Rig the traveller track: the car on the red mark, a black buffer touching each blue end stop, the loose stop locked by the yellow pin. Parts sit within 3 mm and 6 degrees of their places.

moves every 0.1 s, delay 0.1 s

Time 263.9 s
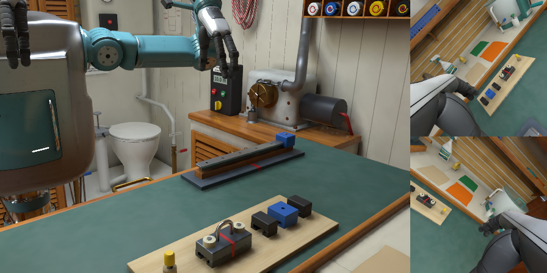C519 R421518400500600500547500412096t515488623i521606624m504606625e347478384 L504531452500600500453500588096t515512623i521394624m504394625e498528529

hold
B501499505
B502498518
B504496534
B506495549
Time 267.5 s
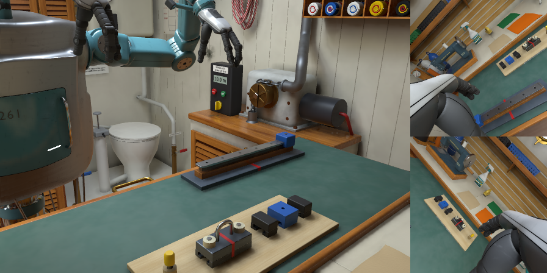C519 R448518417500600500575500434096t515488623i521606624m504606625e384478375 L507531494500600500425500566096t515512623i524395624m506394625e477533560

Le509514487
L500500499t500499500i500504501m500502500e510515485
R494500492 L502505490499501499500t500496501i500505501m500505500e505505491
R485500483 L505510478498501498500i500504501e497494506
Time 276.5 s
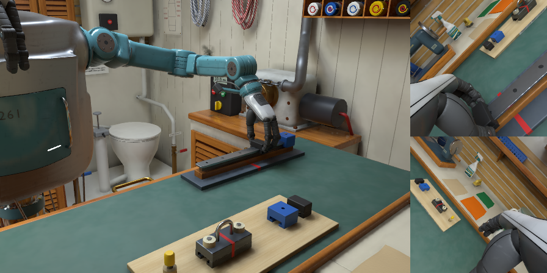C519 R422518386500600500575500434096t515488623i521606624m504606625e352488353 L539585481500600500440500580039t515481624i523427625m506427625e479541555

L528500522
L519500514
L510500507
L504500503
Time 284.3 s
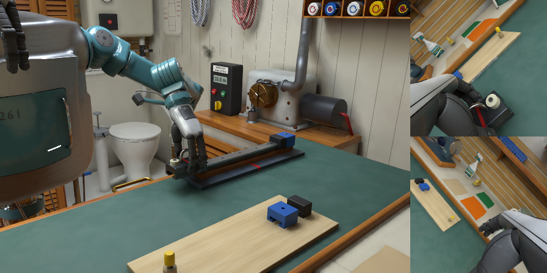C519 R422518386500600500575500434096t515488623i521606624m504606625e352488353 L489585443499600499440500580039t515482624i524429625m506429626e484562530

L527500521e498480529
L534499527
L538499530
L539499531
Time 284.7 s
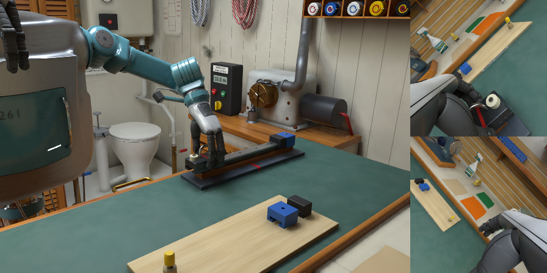C519 R422518387500600500575500434096t515488623i521606624m504606625e352488353 L502585452499600499440500580039t515482624i524429625m506429626e483555541

L540499531
L539499531
L538499530
L535499527
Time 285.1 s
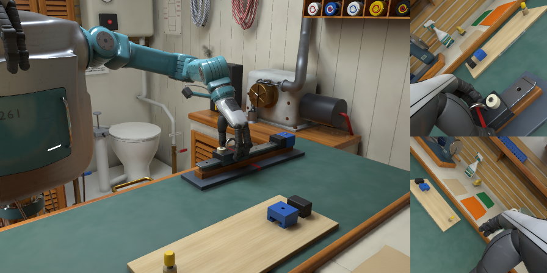C519 R422518386500600500575500434096t515488623i521606624m504606625e352488353 L519585465499600499440500580039t515482624i524429625m506429626e481544552

L526499520
L517499514
L508499507
L503499502
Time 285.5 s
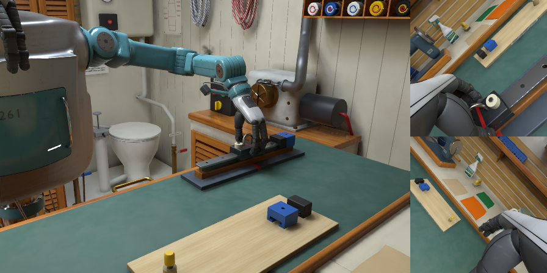C519 R422518386500600500575500434096t515488623i521606624m504606625e352488353 L529585473499600499440500580039t515482624i524429625m506429626e480539555

hold
hold
L499500500500501500500t501483497i499509498m500509497
Lt500494499i500503499m500503499
Lt500501500i500499500m500499500
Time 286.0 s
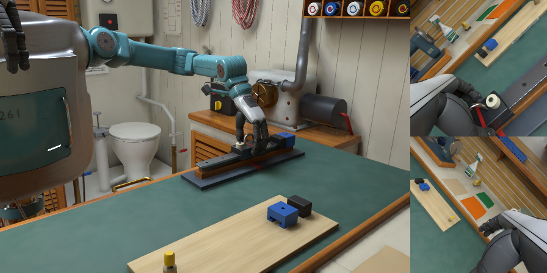C519 R422518386500600500575500434096t515488623i521606624m504606625e352488353 L529585473499600499440500580039t515482624i524429625m506429626e480539555

L500499500t500501500i500498500m500499500
L500498500t500502500i500498500m500498500
L500494500t500502500i500498500m500498500
L500483500t500505500i500494500m500493500
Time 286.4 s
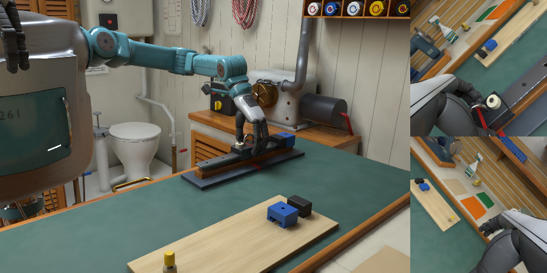C519 R422518386500600500575500434096t515488623i521606624m504606625e352488353 L529584473499600499441500580044t515485624i524427625m506427626e480539555

L500471499t500509500i500489500m500488500
L502463492t500513500i500484500m500484500
L505463482500499500500t500515500i500482500m500483500
L511478467t501513500i500486500m500483499
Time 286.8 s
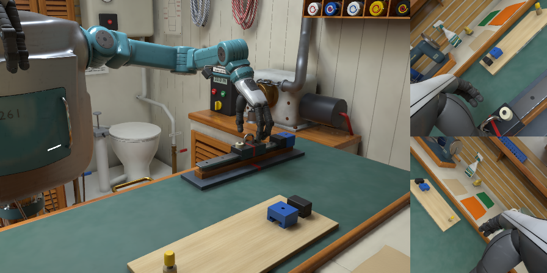C519 R422518387500600500575500434096t515488623i521606624m504606625e352488353 L529574471499600499441500580062t515493625i524416626m507416626e481539554

L515496454500499500500t500509500
L517508447501499500500i500494500
L517512446501499499500t500502500m500498500
L516514446
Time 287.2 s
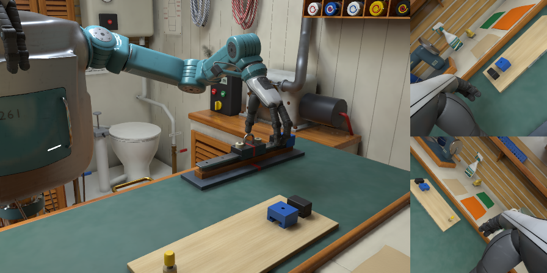C519 R422518386500600500575500434096t515488623i521606624m504606625e352488353 L536570451498600499439499579092t515507625i524400626m507399625e489548533

L516514446500499499500
L517514446
L517514446500499499500
L517514449500499498500
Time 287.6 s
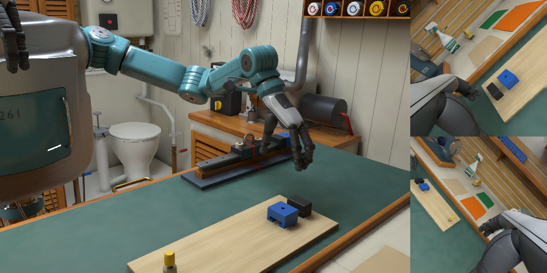C519 R422518386500600500575500434096t515488623i521606624m504606625e352488353 L542576428498600500438499579094t515507624i524399626m507399625e493551508

L515513454
L511510465500499498500
L508507477
L505505489499499499500
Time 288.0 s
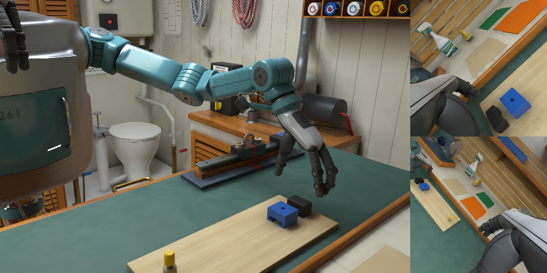C519 R422518386500600500575500434096t515488623i521606624m504606625e352488353 L547580411499600501438499578094t515507624i524399626m507399625e491546487

hold
hold
hold
L500510500t500498500i500502500m500503500
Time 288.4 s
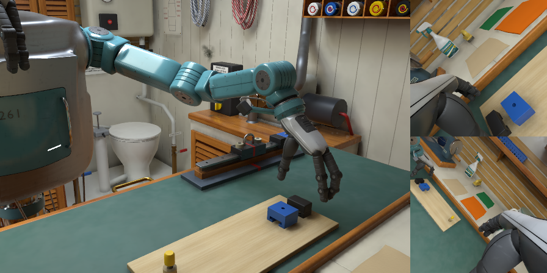C519 R422518387500600500575500434096t515488623i521606624m504606625e352488353 L548581409500600500437500578094t515507624i524399626m507399625e490545484

L500519500t500493500i500508500m500509500
L500523501t500489500i500511500m500512500
L500521501t500490499i500510499m500512500
L500516500t500490499i500510499m500512500
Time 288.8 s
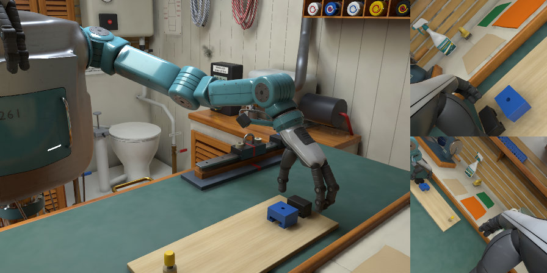C519 R422518386500600500575500434096t515488623i521606624m504606625e352488353 L548588409500600500437500578076t515499625i524408626m507408625e489548484

L500510500t500489500i500511500m500512500
L500504500t500487500i500513500m500512500
L500501500t500488500i500512500m500512500
Lt500490500i500512500m500511500
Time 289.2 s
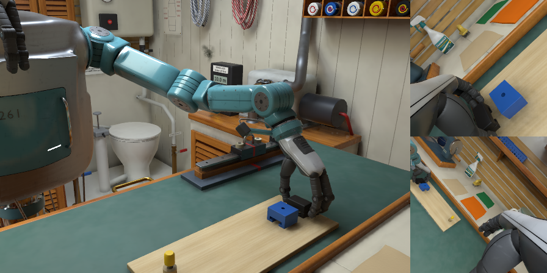C519 R422518386500600500575500434096t515488623i521606624m504606625e352488353 L548592409500600500437500578049t515486624i524422625m506423625e488550484

Lt500491500i500505500m500505500
Lt500499500i499500500m500501500
L500498500t501491498i499502499m500503498
L500487500t501484497i499507498m499507497
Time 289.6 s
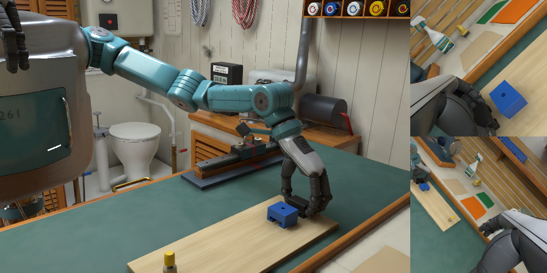C519 R422518386500600500575500434096t515488623i521606624m504606625e352488353 L548592409500600500437500578041t515483625i524427626m507427626e488550484

L497474502t501482496i499508498m499509497
L484472508t501482496i499510498m500511497e507499521
L469479515
L458491521
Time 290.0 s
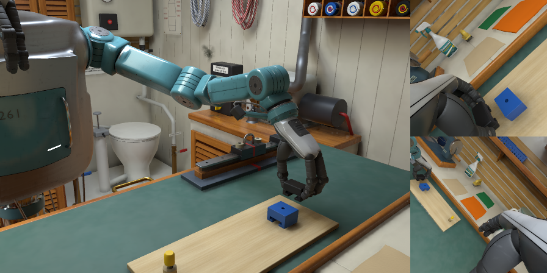C519 R422518386500600500575500434096t515488623i521606624m504606625e352488353 L543582411500600500437501578039t515481624i523427625m506428625e490549488

L453499524500501501500
L450504525
L450505525501501501500
L450504524501501501500
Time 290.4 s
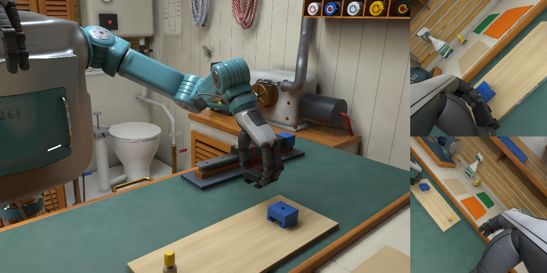C519 R422518386500600500575500434096t515488623i521606624m504606625e352488353 L524582421501600499438501578039t515482624i523428625m507428625e490556505

L450504524500501501500
L449505525500501501500
L450505525
L456505526501501501500e494501527
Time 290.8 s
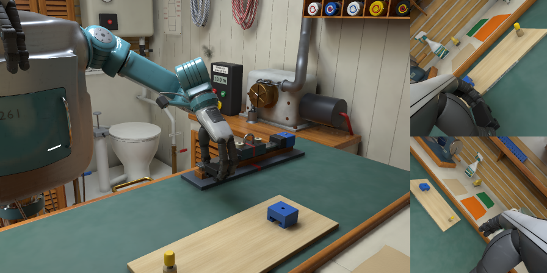C519 R422518386500600500575500434096t515488623i521606624m504606625e352488353 L503583432501600499439501579039t515482624i523428625m507428625e487561518

L463505526
L479504522
L494503517
L500502509
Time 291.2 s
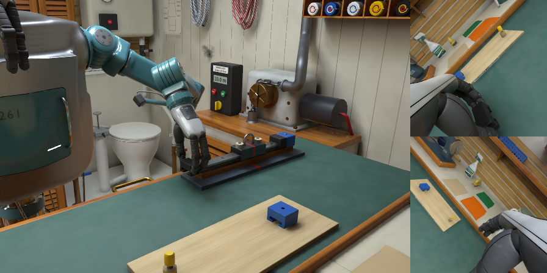C519 R422518387500600500575500434096t515488623i521606624m504606625e352488353 L491585442501600500439501579039t515482624i523428625m507428625e485561529

hold
L500500500500500501500
hold
hold
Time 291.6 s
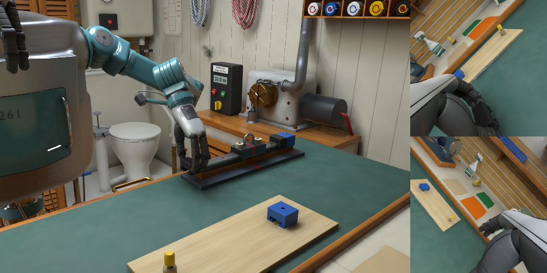C519 R422518386500600500575500434096t515488623i521606624m504606625e352488353 L491585444500600500439500580039t515482624i523428625m507428625e484560532

L504500503
L507500506
L508500507
L507500506
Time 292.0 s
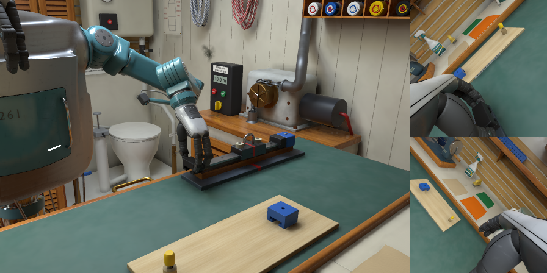C519 R422518386500600500575500434096t515488623i521606624m504606625e352488353 L492585445500600500439500579039t515482624i523428625m507428625e484559534

L506500505
L507500506
L510500508
L514500511
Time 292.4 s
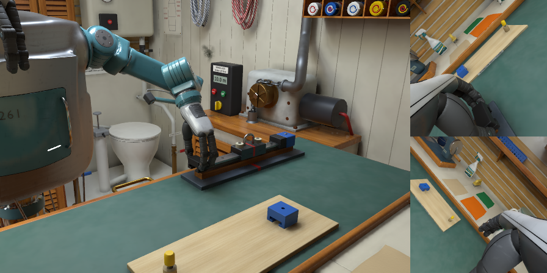C519 R422518386500600500575500434096t515488623i521606624m504606625e352488353 L495585447500600500439500580039t515482624i523428625m507428625e484557537

L518500514
L521500516
L518500514
L512500509
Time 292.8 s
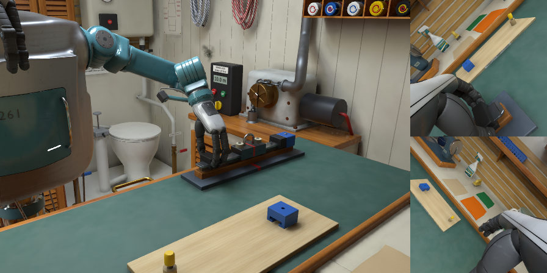C519 R422518386500600500575500434096t515488623i521606624m504606625e352488353 L502585453500600500439500579039t515482624i523428625m507428625e483553543

L506500504
hold
L500500500500500499500
hold
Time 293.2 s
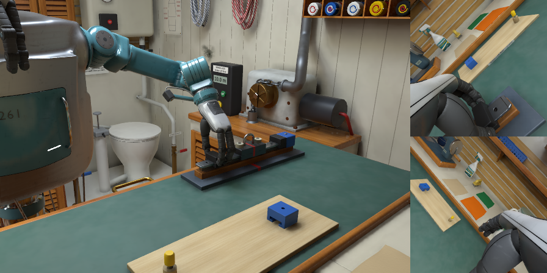C519 R422518386500600500575500434096t515488623i521606624m504606625e352488353 L506585455500600500439500580039t515482624i523428625m507428625e482551546

hold
L500500500500501500500t500486498i500506499m499507498
Lt500495500i500502500m500502500
L500500500500501500500t500501500i500499500m500499500
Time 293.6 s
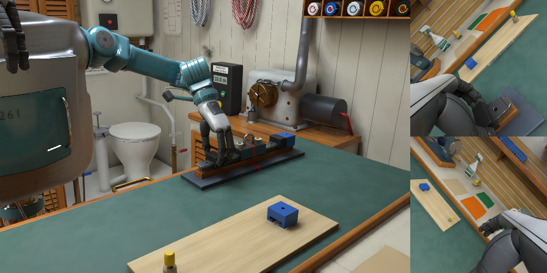C519 R422518386500600500575500434096t515488623i521606624m504606625e352488353 L506585455500600500440500580039t515482624i524428625m507428625e482550546

L500499500t500501500i500499500
L500498500t500502500i500498500m500498500
L500494500t500502500i500498500m500498500
L501483499t500505500i500494500m500493500
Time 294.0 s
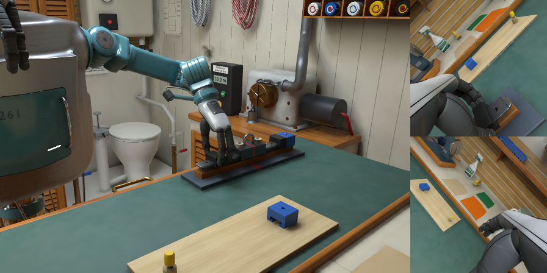C519 R422518386500600500575500434096t515488623i521606624m504606625e352488353 L506585455500600500441500580044t515484624i524426625m507426625e482550546

L503474494500499500500t500510500i500488500m500488500
L512479479t500514500i500484500m500484500
L523490463500499501500t500517500i500484500m500482500
L528499454t500514500i500488501m500484500
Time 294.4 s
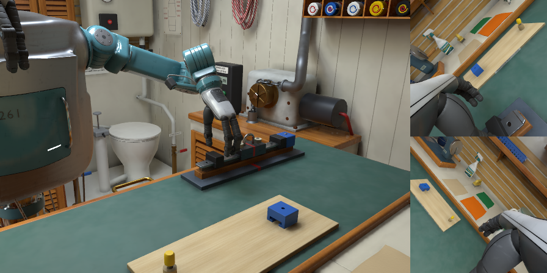C519 R422518387500600500575500434096t515488623i521606624m504606625e352488353 L509576449500600500440500580068t515496625i524412625m507412626e485551540

L529503451500499500500i500493501
L529505451500498499500i500494500
L530506451
L530506451
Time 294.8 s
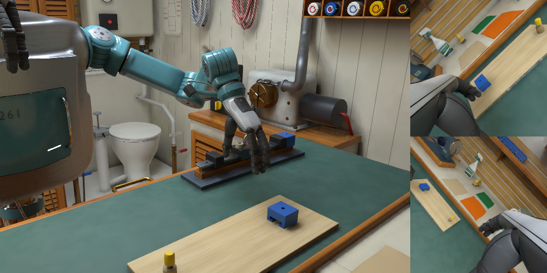C519 R422518387500600500575500434096t515488623i521606624m504606625e352488353 L520577431499600500439499579092t515507624i524402626m507400626e490556516

L530506452
L529506454499499499500
L527505458
L520504468500499498500
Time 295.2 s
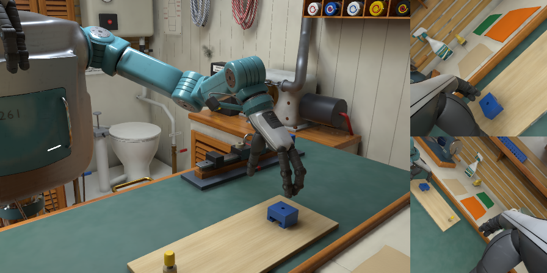C519 R422518386500600500575500434096t515488623i521606624m504606625e352488353 L532580411498600500438499578093t515507624i524400626m507399626e490552493

L513503480500499498500
L507502491
L503501497
hold
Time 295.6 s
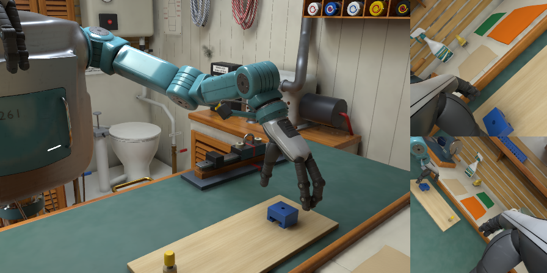C519 R422518386500600500575500434096t515488623i521606624m504606625e352488353 L538581401500600501437499578093t515507624i524400626m507399626e488547481

hold
L500510501t500498500i500502500m499502500
L500520501t500492500i500507500m499508500
L500524501t500489500i500511500m500511500
L500521500t500490500i500510500m500511500
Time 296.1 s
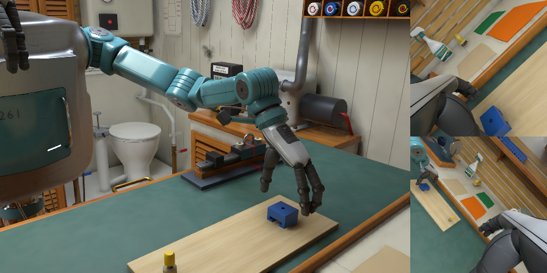C519 R422518386500600500575500434096t515488623i521606624m504606625e352488353 L538585401500600500437500578088t515504625i524402626m506402626e487549481

L500515500t500490500i500510500m500512500
L500510500t500490500i500510500m500512500
Lt500490500i500510500m500512500
Lt500491500i500510500m500512500
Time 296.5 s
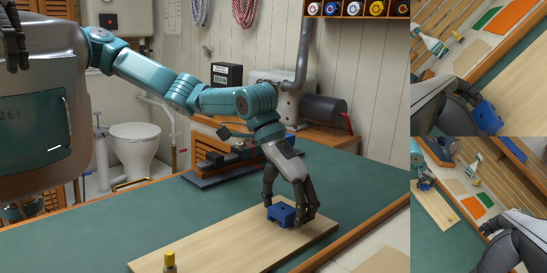C519 R422518386500600500575500434096t515488623i521606624m504606625e352488353 L538591401500600500437500578064t515493625i524414626m506414626e486552481

Lt500491500i500512500m500512500
Lt500491500i500506500m500506500
Lt500502499i500507499m500501499
L499498501t500494499i499503499m500504498
